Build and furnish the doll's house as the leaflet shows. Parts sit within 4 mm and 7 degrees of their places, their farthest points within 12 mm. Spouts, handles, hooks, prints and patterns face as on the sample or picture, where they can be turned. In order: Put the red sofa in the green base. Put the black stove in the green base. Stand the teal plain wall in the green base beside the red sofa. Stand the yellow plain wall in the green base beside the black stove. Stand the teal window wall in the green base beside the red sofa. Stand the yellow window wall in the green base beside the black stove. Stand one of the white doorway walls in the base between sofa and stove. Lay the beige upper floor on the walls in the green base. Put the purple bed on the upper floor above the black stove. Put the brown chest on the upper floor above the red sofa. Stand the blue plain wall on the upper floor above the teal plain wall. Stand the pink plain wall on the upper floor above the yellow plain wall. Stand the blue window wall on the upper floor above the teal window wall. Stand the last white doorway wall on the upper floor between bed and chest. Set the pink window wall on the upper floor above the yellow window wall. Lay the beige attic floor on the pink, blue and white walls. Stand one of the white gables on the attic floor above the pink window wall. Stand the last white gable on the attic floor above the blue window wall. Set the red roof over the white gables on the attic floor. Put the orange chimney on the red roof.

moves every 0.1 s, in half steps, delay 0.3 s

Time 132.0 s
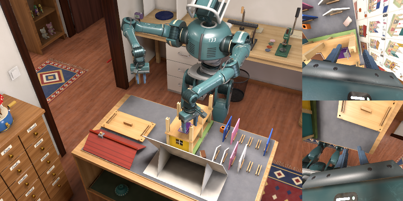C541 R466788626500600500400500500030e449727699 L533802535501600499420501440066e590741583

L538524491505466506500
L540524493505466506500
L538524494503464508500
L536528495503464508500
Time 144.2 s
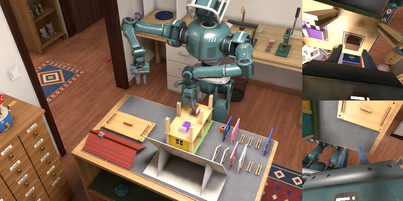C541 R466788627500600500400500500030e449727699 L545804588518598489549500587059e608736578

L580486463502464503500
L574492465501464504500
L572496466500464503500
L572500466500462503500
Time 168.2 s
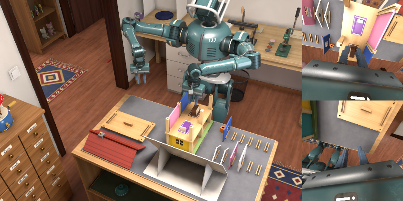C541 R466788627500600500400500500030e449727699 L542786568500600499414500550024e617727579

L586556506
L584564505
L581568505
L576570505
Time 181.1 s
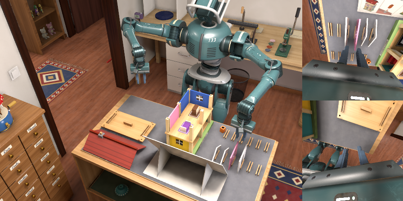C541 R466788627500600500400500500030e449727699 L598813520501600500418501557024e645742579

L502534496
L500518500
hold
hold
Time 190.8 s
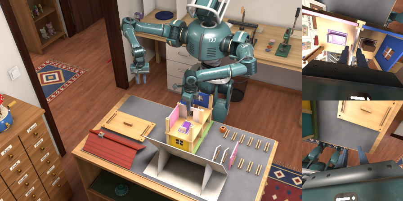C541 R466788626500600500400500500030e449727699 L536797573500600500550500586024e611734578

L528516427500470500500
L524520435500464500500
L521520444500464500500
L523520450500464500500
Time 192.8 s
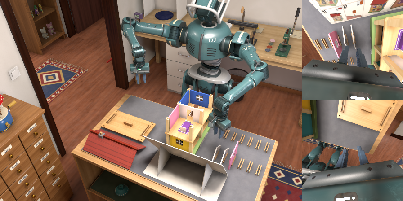C541 R466788626500600500400500500030e449727699 L570810527500600499438501579024e627742576

L563538478500470500500
L554544479500480500500
L539544486500488500500
L520536493
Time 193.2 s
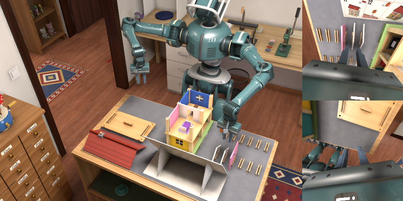C541 R466788626500600500400500500030e449727699 L583816523501600499419502559024e634745576

L506526498
hold
L497504500
hold
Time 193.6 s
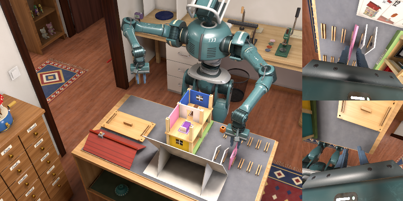C541 R466788626500600500400500500030e449727699 L592825520501600499413501550024e637749577

hold
L500512500
L500526500
L500542500
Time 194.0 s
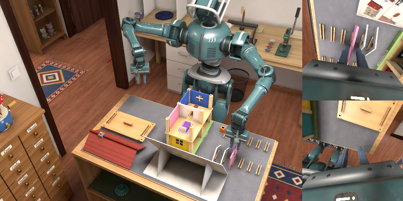C541 R466788627500600500400500500030e449727699 L591826520501600499413501550024e637750577

L500550500
L502542499
L502528499
hold
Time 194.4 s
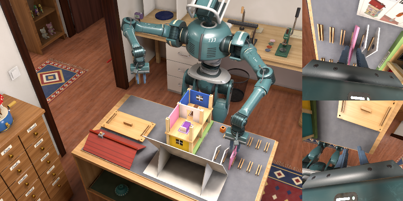C541 R466788627500600500400500500030e449727699 L591832520501600499414501550024e635753576

hold
L500500500500500500476
L500500500
hold
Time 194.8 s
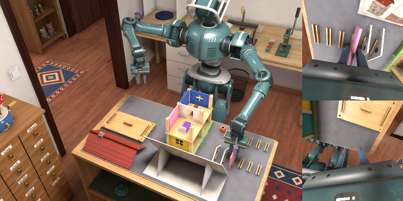C541 R466788626500600500400500500030e449727699 L592838520501600499414501550024e634756576

hold
hold
hold
L500498500
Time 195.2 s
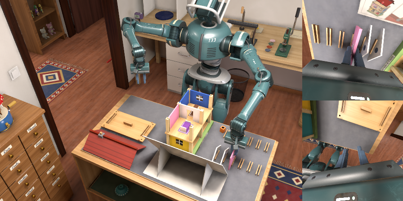C541 R466788626500600500400500500030e449727699 L592838520501600499414501550006e634756576

L500488500
L500474500
L500454500
L504438502500504500500
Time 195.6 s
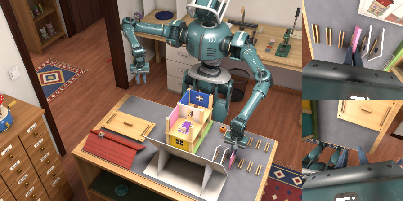C541 R466788626500600500400500500030e449727699 L592838520501600499414501550005e634756576

L514420505500514500500e525456504
L523408508502524499500e536452511
L532410509502530499500e540458513
L537420510502534499500e542466516
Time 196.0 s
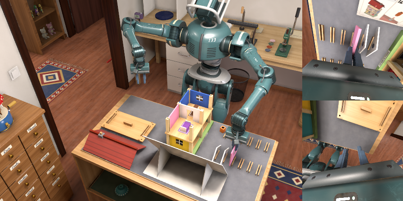C541 R466788626500600500400500500030e449727699 L592827520501600499415501552005e637751577

L543426511502536499500e543472518
L547428513501536502500e543472518
L547428513501536502500e543476521
L548430514500536500500
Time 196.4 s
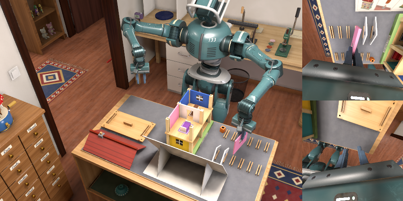C541 R466788626500600500400500500030e449727699 L599808522502600499429502571005e645742579

L547430513500536497500
L548428511502536499500
L550428513500536500500
L550428513500536500500
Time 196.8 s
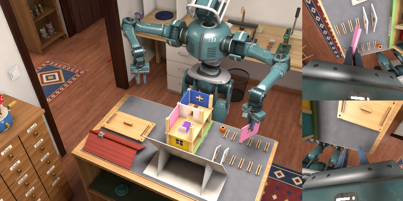C541 R466788626500600500400500500030e449727699 L610792525501600499451501587005e655737584

L548428514500530500500
L547430513500520500500
L534448509500510500500
L522468506
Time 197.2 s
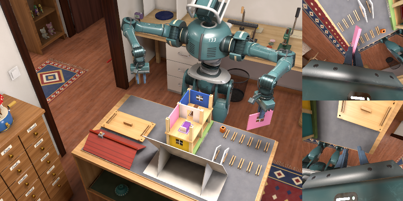C541 R466788627500600500400500500030e449727699 L620776527501600499476501597005e662734588

L510486503
hold
hold
B500499499
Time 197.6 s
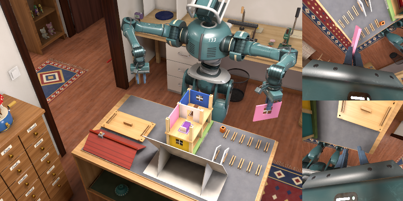C541 R466788627500600500400500500030e449727699 L627766529501600499483501598005e665732591

B499495489
B497487473
L497498502 B495479456
B494474445
L497498502499502498500 B494473442
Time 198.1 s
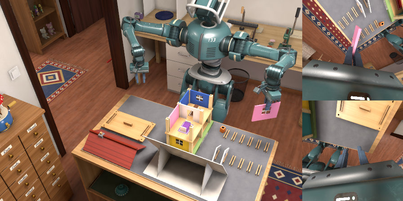C541 R464788630500600500400500502030e449727701 L623766529501600499485501599005e663732591

L500500500 B495476449
B496483463
B498492481
B501496489
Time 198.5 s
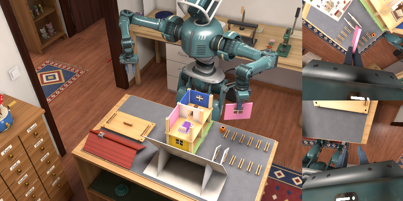C541 R447788657500600500402500519030e444727728 L587766532501600499502501600005e639732586

B506491481
B512482463
B516474448
B518470439
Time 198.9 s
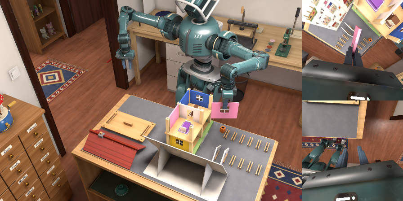C541 R442788668500600500403500525030e443727742 L574766534501600499508501600005e627732585

B518470439
B516473445
B512479457
B507487472
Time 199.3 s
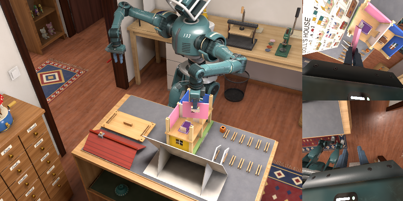C541 R424788692500600500408500540030e438727762 L533766538501600499524501597005e598732580

hold
hold
hold
hold
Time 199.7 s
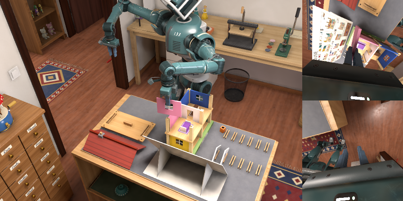C541 R415788711500600500414500550030e437727781 L505766546501600498535501594005e570732580

hold
hold
hold
L512502496500502500500
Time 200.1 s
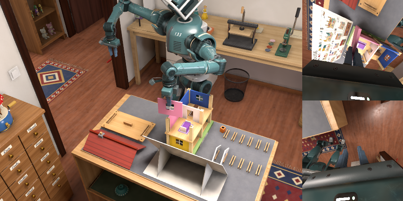C541 R416788710500600500413500550030e437727781 L507766545501600499534501594005e571732580

L525506494500506500500
L542510489500514500500
L554514485500520500500
L545520487503520500500
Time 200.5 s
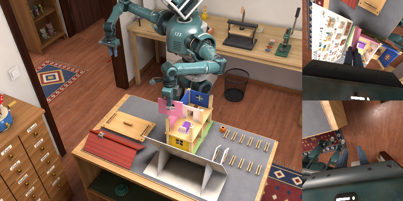C541 R416788710500600500413500550030e437727781 L508766545501600498536501593005e571732580

L528526491503514500500
L514528495500508500500
L504524499
L501514502
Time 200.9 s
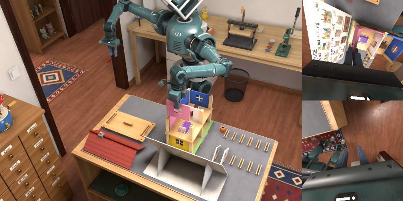C541 R416788710500600500413500550030e437727781 L518770542500600500548500588005e579736580

L500504500
hold
hold
hold
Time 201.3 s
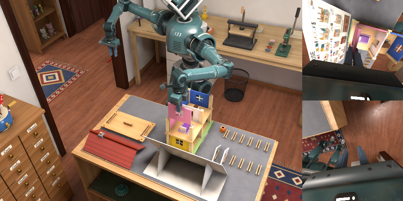C541 R416788710500600500413500550030e437727781 L519774542500600499550500587005e581738580

L500502500
L500504500
L500506500
L500508500
L500510500
L500510500
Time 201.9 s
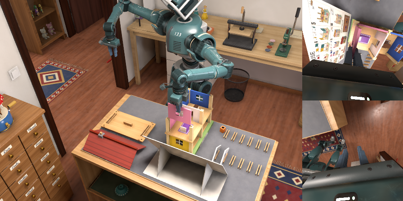C541 R416788710500600500413500550030e437727781 L519775542500600499550500587005e581739580

L500510500
L500508500
L500506500
L500506500
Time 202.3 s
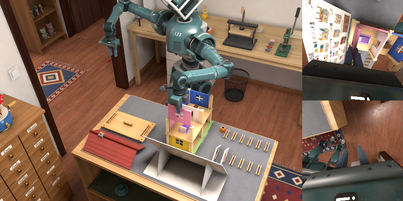C541 R416788710500600500413500550030e437727781 L519777542500600499550500587005e581739580

hold
hold
hold
L500508500
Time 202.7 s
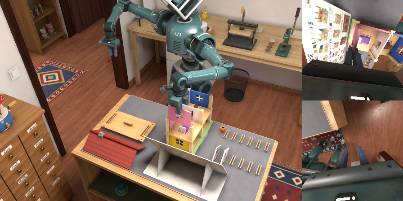C541 R416788710500600500413500550030e437727781 L519778542500600499550500587005e582740580

L500522500
L500542500
L499558498
L497568500
L498572501
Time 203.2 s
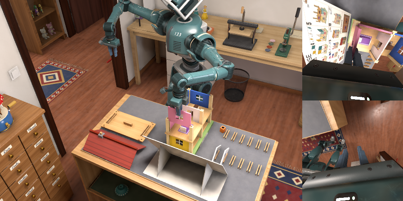C541 R416788710500600500413500550030e437727781 L519782542500600499550500587005e582741580

L500564500
L499550498
L499534498
L499520498
